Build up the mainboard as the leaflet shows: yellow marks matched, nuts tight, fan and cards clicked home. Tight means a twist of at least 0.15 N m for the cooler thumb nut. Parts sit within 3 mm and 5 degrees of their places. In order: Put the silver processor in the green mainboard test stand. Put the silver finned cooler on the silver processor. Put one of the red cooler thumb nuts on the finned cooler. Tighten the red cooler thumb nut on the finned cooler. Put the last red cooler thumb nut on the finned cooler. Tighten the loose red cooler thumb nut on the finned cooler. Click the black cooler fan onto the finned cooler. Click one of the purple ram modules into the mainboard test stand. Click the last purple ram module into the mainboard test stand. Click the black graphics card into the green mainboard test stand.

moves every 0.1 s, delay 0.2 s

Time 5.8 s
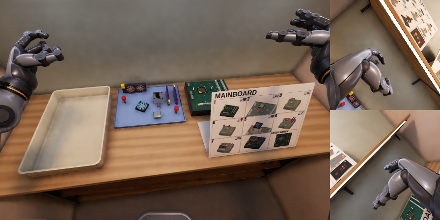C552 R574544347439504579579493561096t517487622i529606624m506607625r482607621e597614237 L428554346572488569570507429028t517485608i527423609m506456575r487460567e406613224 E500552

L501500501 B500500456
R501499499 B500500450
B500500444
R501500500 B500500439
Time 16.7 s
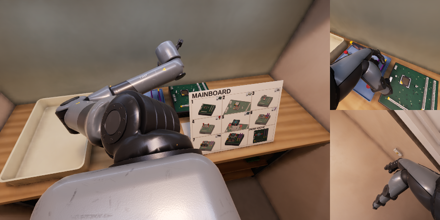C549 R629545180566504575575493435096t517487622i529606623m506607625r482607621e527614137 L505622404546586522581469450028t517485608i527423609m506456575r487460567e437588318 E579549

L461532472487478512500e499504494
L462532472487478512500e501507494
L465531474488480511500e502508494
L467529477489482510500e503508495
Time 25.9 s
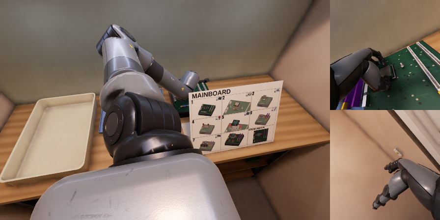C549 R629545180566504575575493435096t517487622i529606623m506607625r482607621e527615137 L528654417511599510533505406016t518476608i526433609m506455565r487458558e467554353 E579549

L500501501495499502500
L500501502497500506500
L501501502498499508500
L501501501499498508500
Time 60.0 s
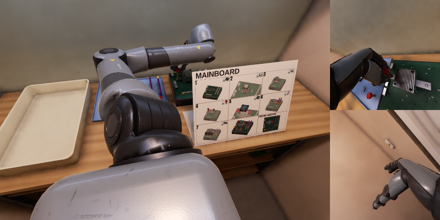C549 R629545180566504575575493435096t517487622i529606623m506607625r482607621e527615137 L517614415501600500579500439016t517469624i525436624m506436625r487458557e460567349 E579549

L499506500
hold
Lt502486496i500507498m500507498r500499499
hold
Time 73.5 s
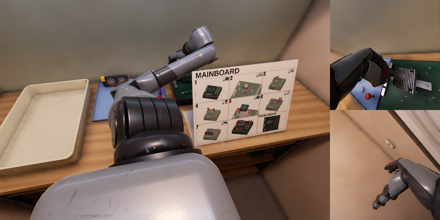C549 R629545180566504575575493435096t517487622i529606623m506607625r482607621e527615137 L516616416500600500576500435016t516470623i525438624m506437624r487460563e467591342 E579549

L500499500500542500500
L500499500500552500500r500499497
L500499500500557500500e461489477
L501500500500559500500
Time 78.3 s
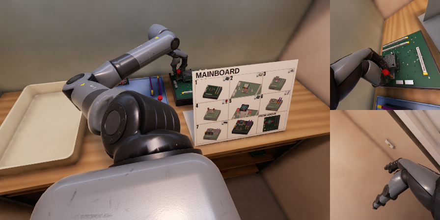C549 R629545180566504575575493435096t517487622i529606623m506607625r482607621e527614137 L517616415499600500414499449015t517470623i525439624m506437624r487460559e443577333 E579549

L500499503500544499500m500507498r500499499
L501499503500534500500t500491498i500504499m500504499
L502499502500522500500t500499500i500501500m500501500r500501500
L502499502500510500500t499501500i500499500m500499500r500501501
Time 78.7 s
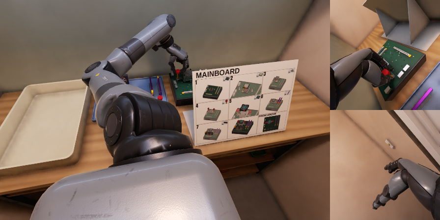C549 R629545180566504575575493435096t517487622i529606623m506607625r482607621e527615137 L516616415499600501402499520016t518470623i525439624m506437624r487459558e455574344 E579549

R500500500 L501500502500498500500t499501500m500498500
L501500501500487500500t499501500i500498500m500497500
L501500500500475500500t499502500i500498500m500497500
L501500500500463500500t499503500i500497500m500497500e470506479
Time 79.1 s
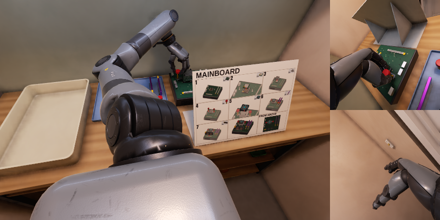C549 R629545180566504575575493435096t517487622i529606623m506607625r482607621e527615137 L516616415499600501407499536020t518473623i525437624m506436624r487459558e459572347 E579549

L500500500500452499500t500503499
L499500500500446499500t500501500e471517469
L500499500501445499500i500497500m500499500r500500502e481520473
R501500501 L501499500501447499500m500498500r500501505
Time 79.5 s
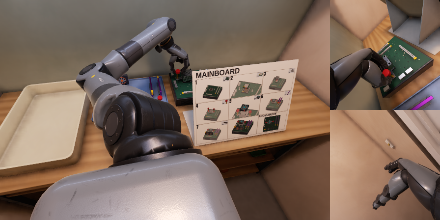C549 R629545179566504575575493435096t517487622i529606623m506607625r482607621e527614137 L517616415499600500401499484026t517476623i525434624m506432624r487459558e448575338 E579549

L501500500501451500500i500497500r500501506e493505490
L500501500500453500500r500500505
L500501500500450500500r500500504
L501500501500445500500e522510514
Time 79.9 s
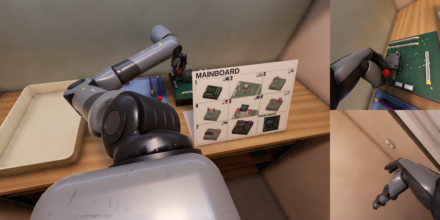C549 R629545180566504575575493435096t517487622i529606624m506607625r482607621e527615137 L516616415500600500442500419029t517477624i526431624m506431624r487460563e442581330 E579549

L501500501501442501500
L501500501500442501500t500499500m500501500
R500500500 L501500501500448501500t500495500i500504500m500505500e541507524
L500499501500458502500
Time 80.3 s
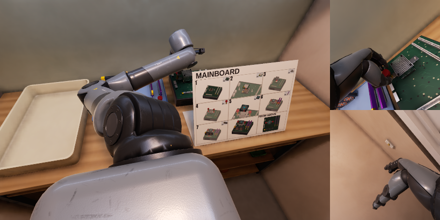C549 R629545180566504575575493435096t517487622i529606623m506607625r482607621e527615137 L517616415501600500519499402030t517477624i526430624m506430624r487460566e450586335 E579549

L499499500500470502500t499495500i500504500m500505500
L498499500499481501500t499496500i500504500m500505500
L498499500499490501500t500499500i500504500m500499500
R500500500 Lt500501500i500504500m500499500
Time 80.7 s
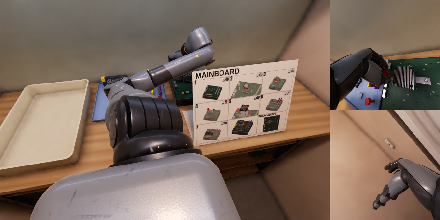C549 R629545180566504575575493435096t517487622i529606623m506607625r482607621e527615137 L517616416501600501574500432021t517472624i525434624m506435625r487460566e465589342 E579549

Li500505500
Lt500492498i500502499m500504499
Lt501486497i500503499m500507498r500500497
L501500499500504500500t501489498i500502499m500505499
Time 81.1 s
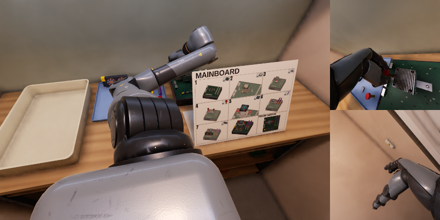C549 R629545180566504575575493435096t517487622i529606623m506607625r482607621e527615137 L516616416500600500579500439020t517473624i525438625m506435625r487460566e468589343 E579549

L500499500501509500500t501489498i500503499m500504499r500500497
L500499500501518500500t501488497i500505498m500505498r500500497
L501500500500528500500t501486496i500506498m500506497r500500497e473493491
L501500500499540500500r500500497
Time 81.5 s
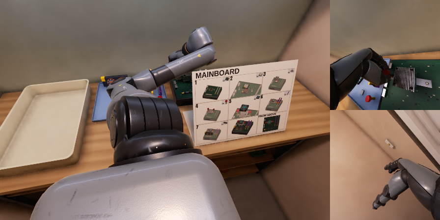C549 R629545180566504575575493435096t517487622i529606624m506607625r482607621e527615137 L516616416500600501569501428017t517471624i525437624m506437625r487460563e464588342 E579549

L501500500499551500500t501485495r500500497
L500500500500557499500t501484495i499507498m500507497e460488476
R500500500 L500500500500558499500t502482494i499508498m500508497r500499498
L500500500501557500500
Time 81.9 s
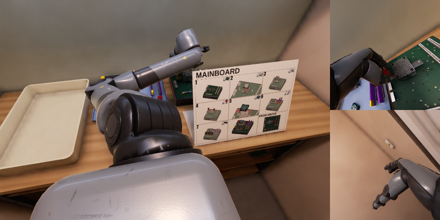C549 R629545180566504575575493435096t517487622i529606623m506607625r482607621e527614137 L517616415499600499516499401016t517470624i525438624m506437624r487460559e452585337 E579549

L501500500501555499500r500499499
L500500501500552499500r500499499
L500500501499551500500
L501500501499551500500
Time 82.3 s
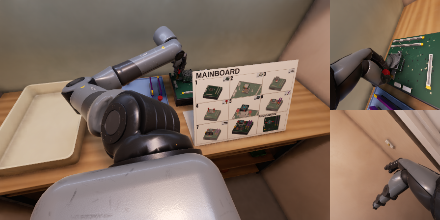C549 R629545180566504575575493435096t517487622i529606623m506607625r482607621e527615137 L517616415499600500436500423016t517470623i525438624m506437624r487459558e441579330 E579549

L501500501499553499500r500499499
L501500501499553499500
L501500501500547499500
L502500501500537500500t500487496i500505498m500505498
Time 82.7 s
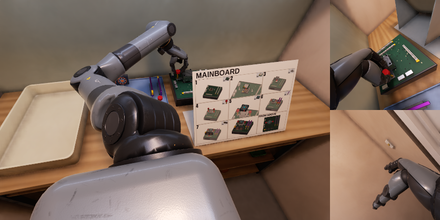C549 R629545180566504575575493435096t517487622i529606623m506607625r482607621e527615137 L516616415499600501401499490016t517470623i525438624m506438624r487458557e447575338 E579549

L502500501499525500500t500496499i500502499m500501499
L502500501499514500500t499500500i500499500m500499500
L502500501500502500500t499501500i500499500m500498500
L502500500500490501500t499501500i500498500m500498500
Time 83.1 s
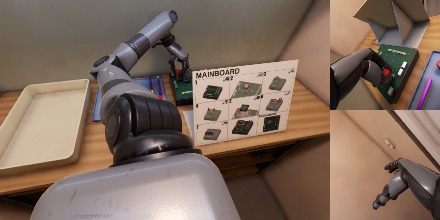C549 R629545180566504575575493435096t517487622i529606623m506607625r482607621e527615137 L516616415500600501407500537017t518472624i525438624m506437624r486457556e459572347 E579549

L501500500499478500500t499501499i500498500m500497500
L500500500499467500500t499503499i501494500m500495500r500501502
L500500499500455500500t499503499r500501505e465505474
R500500500 L499500499500446500500t500503500m500497500r500501505e467513469
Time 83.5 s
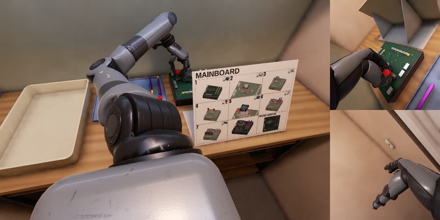C549 R629545180566504575575493435096t517487622i529606623m506607625r482607621e527614137 L517616415499600501401499517023t517475624i525435624m506435624r486457556e456573344 E579549

L499500499500444499500t500500501r500501506e482531469
L501500500501444499500r500501505e493532475
L502500501501444500500t500499500r500501504
L502500500500444500500m500499501
